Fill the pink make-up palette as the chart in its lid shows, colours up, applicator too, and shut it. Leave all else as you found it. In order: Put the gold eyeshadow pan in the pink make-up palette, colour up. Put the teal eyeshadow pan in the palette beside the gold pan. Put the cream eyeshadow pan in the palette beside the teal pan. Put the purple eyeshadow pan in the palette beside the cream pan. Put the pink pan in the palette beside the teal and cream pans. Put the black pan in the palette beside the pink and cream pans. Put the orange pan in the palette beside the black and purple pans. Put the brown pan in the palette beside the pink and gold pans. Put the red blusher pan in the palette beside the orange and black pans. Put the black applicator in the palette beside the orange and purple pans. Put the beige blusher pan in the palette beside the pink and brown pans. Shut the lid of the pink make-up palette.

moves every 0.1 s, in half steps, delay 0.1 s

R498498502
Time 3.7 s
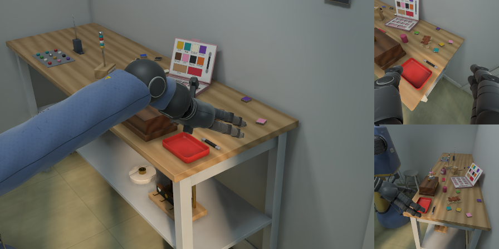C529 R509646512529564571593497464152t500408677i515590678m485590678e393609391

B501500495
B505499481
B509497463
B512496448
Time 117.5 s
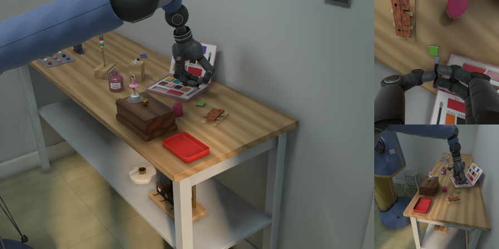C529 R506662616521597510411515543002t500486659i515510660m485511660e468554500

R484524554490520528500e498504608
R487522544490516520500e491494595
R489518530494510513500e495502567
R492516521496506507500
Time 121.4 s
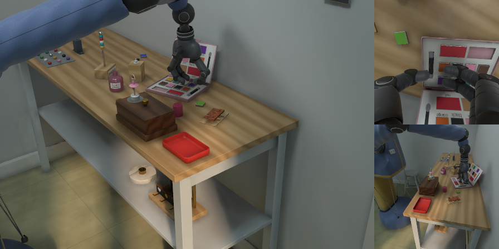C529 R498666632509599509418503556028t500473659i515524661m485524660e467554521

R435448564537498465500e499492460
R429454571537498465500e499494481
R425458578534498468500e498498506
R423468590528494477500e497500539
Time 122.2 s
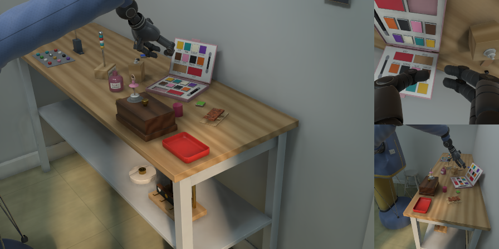C529 R471651666538582543416511553029t500473659i515525661m485525660e464548529

R432534582462492529500
R434540576462494530500
R435542571462494530500e445528651
R438544561467496528500
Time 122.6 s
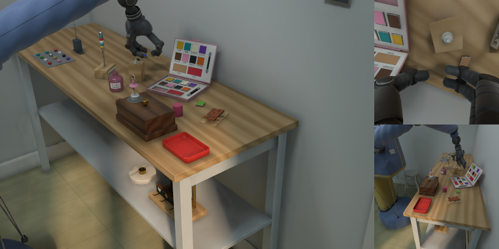C529 R457659683519596522411507546029t500473659i515525661m485525660e455550560

R444540554473496521500
R455536539481498515500
R465528527489498509500e462516566
R477518514495500503500e472500538
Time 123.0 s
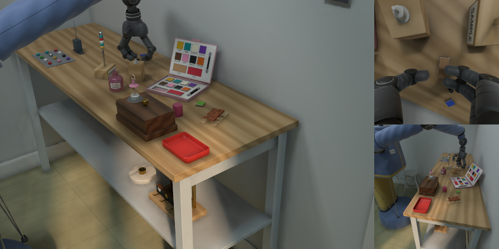C529 R444669694501600502410500543029t500473659i515525661m485525660e443556587

R486508506498500499500e479492521
Re491498510
hold
hold
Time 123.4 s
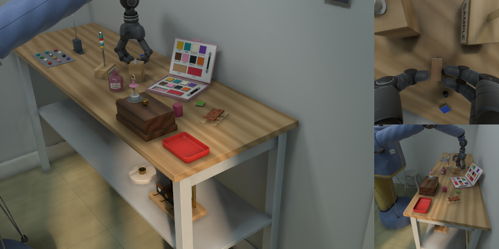C529 R442671696500600500409500542029t500473659i515525661m485525660e440555589

hold
hold
R498510499
R499520498
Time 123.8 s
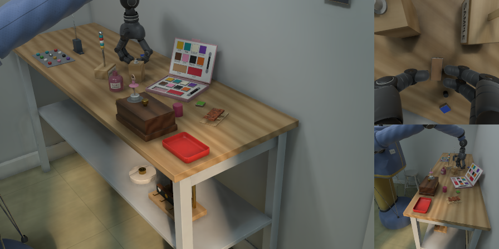C529 R442672696500600500409500542029t500473659i515525661m485525660e440555589

R501522498
R500516500t500506500i500495500m500495500
R498508499i500494500
R496502501t500506500m500495500
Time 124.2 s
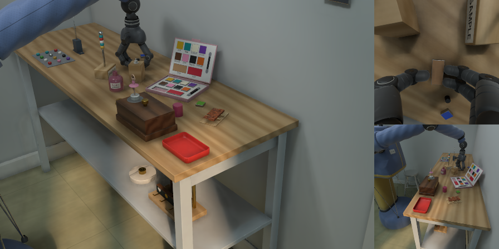C529 R442676695500600500409500542025t500476659i515523661m485523660e441557590

Ri500500499m500495500
Rt500499499i500499499m500499499
R498500499t500501498i500497498m500498498
Rt500503497i500496499m500496498
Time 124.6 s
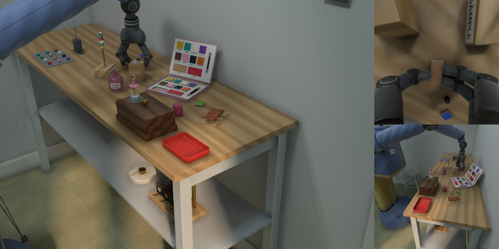C529 R442676695500600500409500542021t500477659i515520660m485520660e441558590

hold
Rt500505498i500495499
hold
R498492499
R498486499
R499474496503496497500
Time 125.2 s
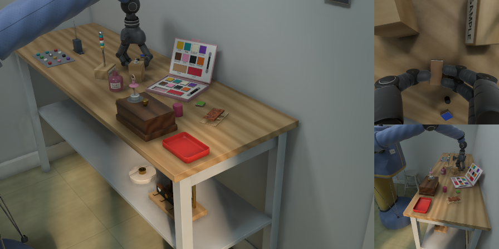C529 R442676695500600500409500542020t500477659i515520660m485520660e441558590

R500464492508490494500
R505450483514482489500
R509442476519474485500e523450430
R516436465523464478500e527440408
